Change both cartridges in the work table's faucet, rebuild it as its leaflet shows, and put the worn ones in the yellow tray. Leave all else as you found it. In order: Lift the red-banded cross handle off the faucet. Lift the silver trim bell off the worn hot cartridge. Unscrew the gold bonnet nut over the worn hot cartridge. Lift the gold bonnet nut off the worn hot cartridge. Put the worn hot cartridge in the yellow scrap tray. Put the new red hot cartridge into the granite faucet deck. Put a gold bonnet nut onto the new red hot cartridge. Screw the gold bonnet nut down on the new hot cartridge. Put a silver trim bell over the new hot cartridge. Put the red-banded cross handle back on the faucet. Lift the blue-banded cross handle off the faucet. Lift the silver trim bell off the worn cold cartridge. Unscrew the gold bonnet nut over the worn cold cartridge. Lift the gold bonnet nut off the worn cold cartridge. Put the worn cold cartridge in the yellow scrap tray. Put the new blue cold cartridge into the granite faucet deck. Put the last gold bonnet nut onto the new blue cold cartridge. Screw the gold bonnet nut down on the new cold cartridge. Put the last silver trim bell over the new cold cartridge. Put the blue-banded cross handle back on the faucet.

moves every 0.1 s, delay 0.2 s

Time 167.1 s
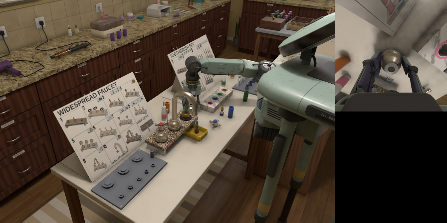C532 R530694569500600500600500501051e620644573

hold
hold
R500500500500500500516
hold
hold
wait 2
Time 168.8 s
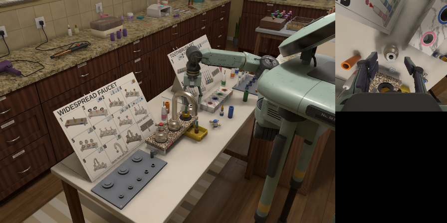C532 R530677568500600500596500473068e619632570

R498480493499545500500e497485494
R497481492500545500500e495494498
R497483490500544500500e495493498
R497484488500545500500e495492497
R497487488500544500500e494492497
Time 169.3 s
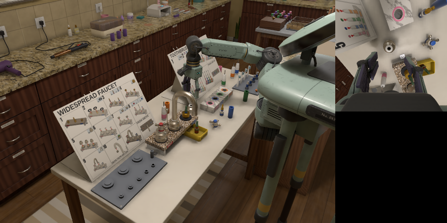C532 R529665565500600500542500409068e617623566

R496489486500545500500e493496499
R495491484500546500500e492495498
R495493483499546500500e491497499
R495494482499545500500e490501502
R495496482500544500500e490500501
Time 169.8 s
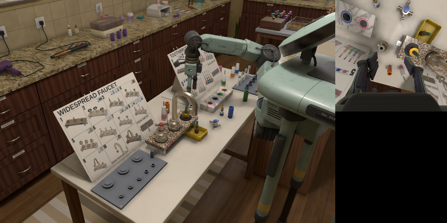C532 R527658557500600500459500409068e613620565

R494498481500544500500e490500501
R494499479500546500500e489499501
R494501478500546500500e489499501
R494506479500545500500e488503502
R494512481499542500500e491505503
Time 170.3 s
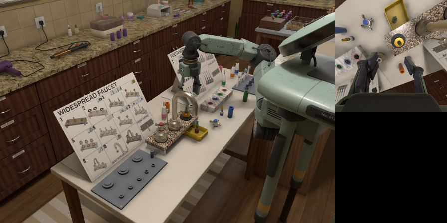C532 R524657546500600500404500471068e608620566

R495519485499537500500e491511506
R498527492500523500500e495517509
R500532498500510500500e500517508
R500533500e502515507
R500528500
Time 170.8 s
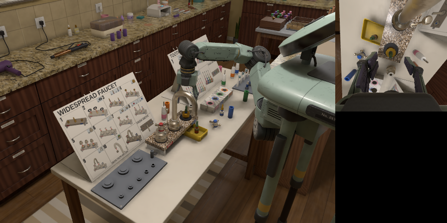C532 R521665539500600500405500530068e604624568

R500521500
R500513500
hold
R500501500
hold
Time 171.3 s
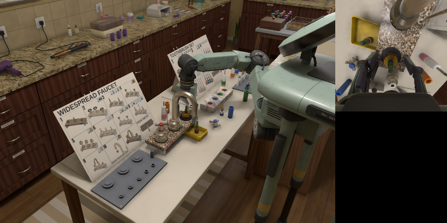C532 R521679539500600500406500533068e605630571

hold
R500500500500500500460
R500499500500501500460
R500499500500501500460
R500500500500500500462
hold
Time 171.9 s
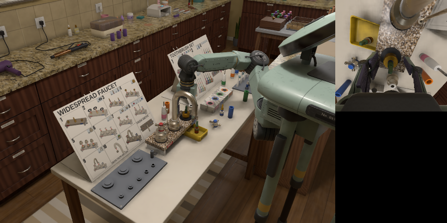C532 R521679539500600500406500533058e605630571

hold
hold
hold
hold
hold
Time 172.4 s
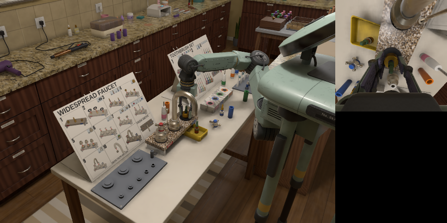C532 R522679538500600500406500533034e605630571

R499500500500497500500
R499500501500490500500
R499500501500481500500
R499500501500471501500
R499500500500462501500
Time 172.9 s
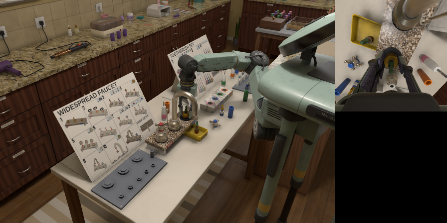C532 R522679538500600500404500527034e605631571

R499500500500455500500e497513505
R499500500500450500500e497508503
R499500501500447500500e499503501
R499500501500447500500e500502501
R499500501500447500500e500501500
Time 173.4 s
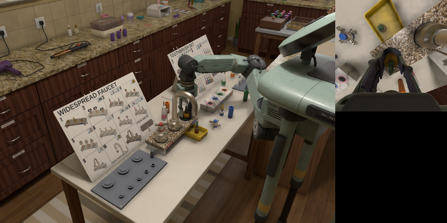C532 R522679538500600500411500455034e603637573

R499500501499448500500e499501500
R499500501499448500500e500500500
R499500501500447501500e500503501
R499500501500447501500e502498499
R499500501499448501500e500501500
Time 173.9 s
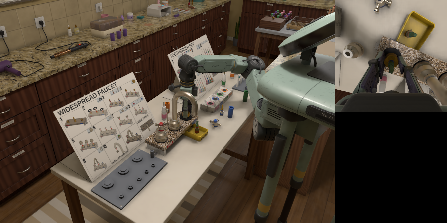C532 R522679538501600500499500400034e602637573

R499500501499448500500e501500500
R499500501500447500500e499503501
R499500501500447500500e500500500
R499500501500447500500e500500500
R499500501500447500500e501497499
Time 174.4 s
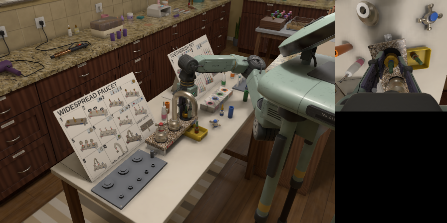C532 R522679538500600500583500444034e603637573

R499500501500448500500e499500500
R499500501500448500500e500500500
R499500501500448500500e499503501
R499500501500448500500e499500500
R499500501500447500500e498503501
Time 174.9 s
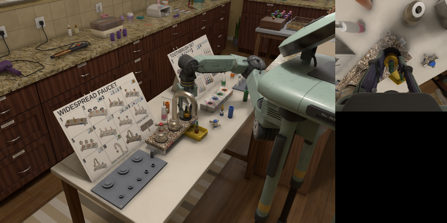C532 R522679538500600500592500540034e603637573

R499500501500446500500e499500500
R499500501500447500500
R499500501500447500500e497505501
R499500501500456500500e500498499
R499500501500476500500
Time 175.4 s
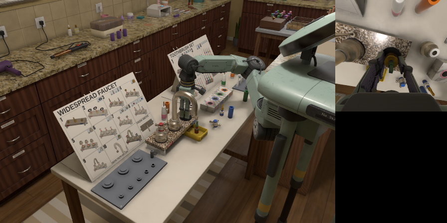C532 R522679538500600500526500596034e602639574

R499500501500492500500
hold
hold
R500500500
hold
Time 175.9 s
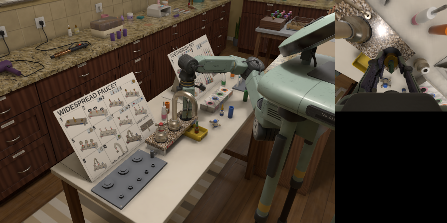C532 R522679538500600500485500599034e602639574

hold
hold
R500500500500500500510
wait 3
R500500500500505500500
R499500500500524500500
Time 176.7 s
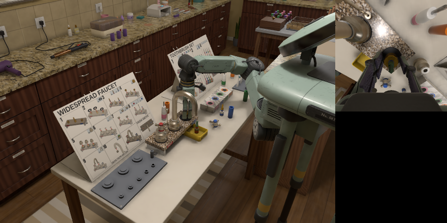C532 R522679538500600500485500599044e602639574

R499500501500543500500
R500500501500551500500
R500500500500552500500
R500499500500552500500e504488495
R500499500500551500500e503492497
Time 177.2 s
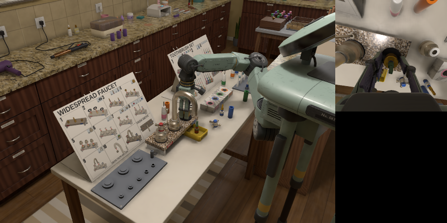C532 R521679539500600500548500588044e604633572

R500500500500552500500e502499500
R500500500500552500500e500500500
R500500500500552500500e500502501
R500500500500552500500e500504502
R500500500500552500500e501500500
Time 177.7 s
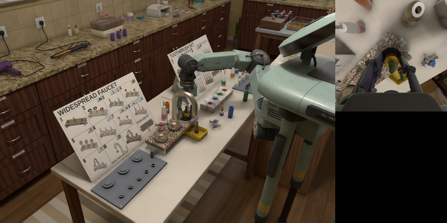C532 R521678539500600500600500500044e605629570

R500500500500551500500e501498499
R500500500500551500500e501497499
R500500500500552500500e500502501
R500500500500552500500e500502501
R500500500500552500500e500501500
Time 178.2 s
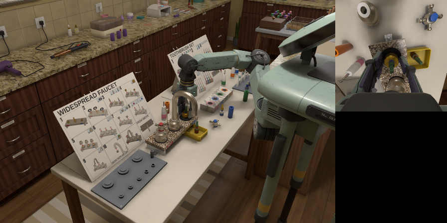C532 R521678539500600500556500417044e605629570

R500500500500552500500e501498499
R500500500500551500500e500498499
R500500500500551500500e499502501
R500500500500552500500e500500500
R500500500500552500500e499503501
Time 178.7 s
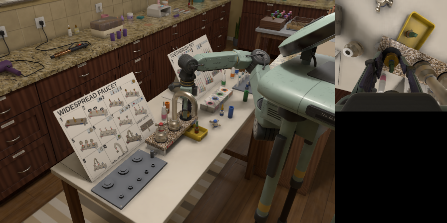C532 R521678539500600500462500407044e606629570

R500500500500552500500e499497498
R499500500500553500500e499500500
R500500500500546500500
R500500500500528500500
R500500500e500498499
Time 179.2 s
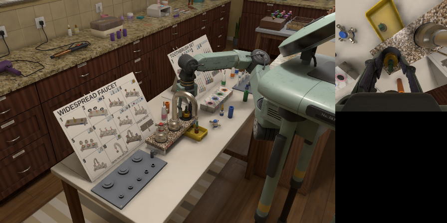C532 R521679539500600500403500478044e606628570

hold
hold
R500500500500500500480
hold
hold
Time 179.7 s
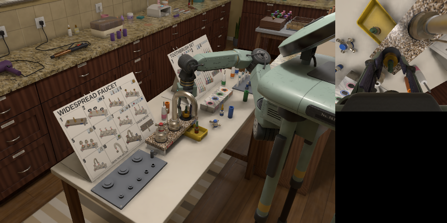C532 R521679539500600500401500486044e606627569

R500500500
hold
hold
R499500500500495500500
R499500500500476500500
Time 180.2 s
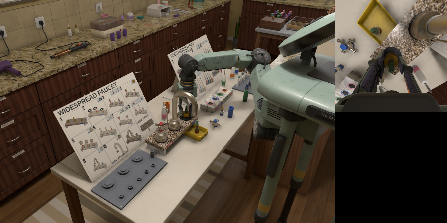C532 R522679539500600500401500486034e606627569

R499500500500457500500
R499500500500449500500
R499500500500449500500
R500500500500448500500e496511504
R500500500500447500500e498506502
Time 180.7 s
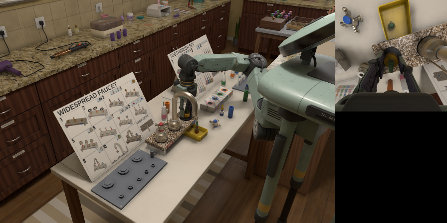C532 R521679539500600500428500430034e604634572

R500500500500449500500e501500500
R500500500500449500500e499503501
R500500500500448500500e501500500
R500500501500449500500e500503501
R500500501500449500500e501499500
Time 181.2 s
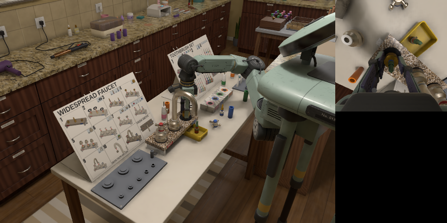C532 R521678538500600500529500404034e602637573

R500500501500448500500e502497499
R500500501500448500500e501498499
R500500501500448500500e500501500
R499500501500449500500e500499500
R499500501500449500500e499502501
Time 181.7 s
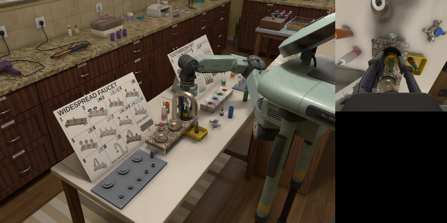C532 R522678538500600500596500471034e603637573

R499500502500448500500e499501500
R499500502500449500500e499501500
R499500502500448500500e499500500
R499500501500449500500e501496499
R498500501500449500500e499500500
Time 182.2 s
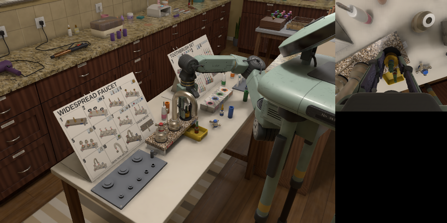C532 R522678538500600500583500555034e603638573

R498500501500449500500e497504501
R498500501500448500500e498502501
R498500501500453501500
R498500501500473501500
hold
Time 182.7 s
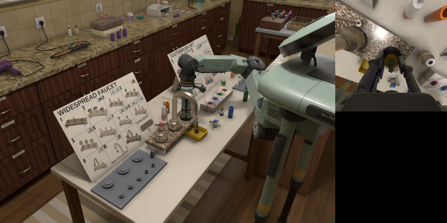C532 R522678538500600500501500600034e602638573

R498500500500499501500
hold
R500500500500500500500
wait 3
R500500500500501500510
hold
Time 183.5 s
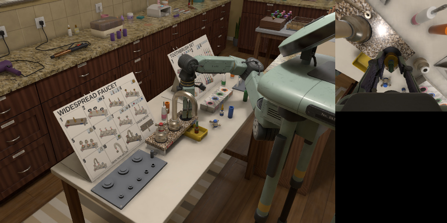C532 R522678538500600500485500599034e601640574

R500500500500500500500
hold
R500500500500502500500
R499500500500520500500
R498500500500540500500
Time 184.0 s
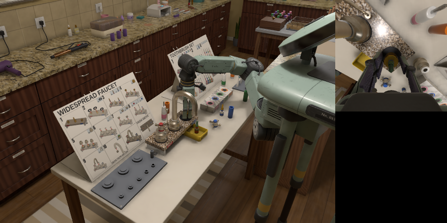C532 R522678539500600500486500599044e601640574

R499499500500550500500
R500499501500552500500e510475491
R500500500500551501500
R500500500500551500500e504492497
R500500500500552500500e500502501
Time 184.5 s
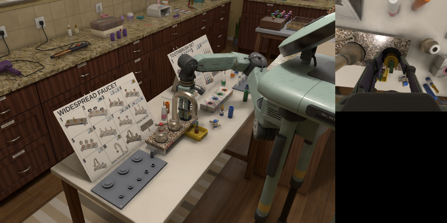C532 R521678539500600500553500585044e604631571

R499500500500552500500e500501501
R500500500500552500500e501498499
R500500500500552500500e501498499
R500500500500551500500e500503501
R500500500500551500500e500501501
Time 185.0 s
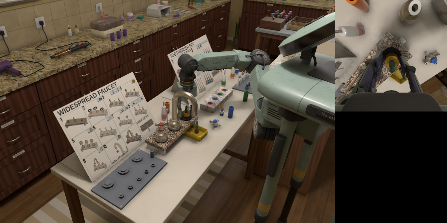C532 R521678539500600500600500503044e605629570

R500500500500551500500e500502501
R500500500500551500500e501497499
R500500500500552500500e501500500
R500500500500552500500e500502501
R500500500500551500500e500500500
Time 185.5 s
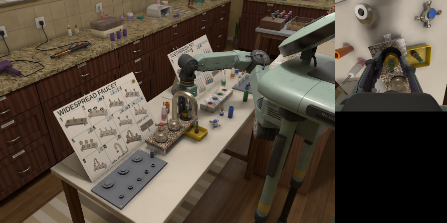C532 R521678539500600500559500419044e605628570

R500500500500551500500e499502501
R500500500500552500500e501498499
R500500500500551500500e500499499
R500500500500552500500e501498499
R500500500500551500500e499502501
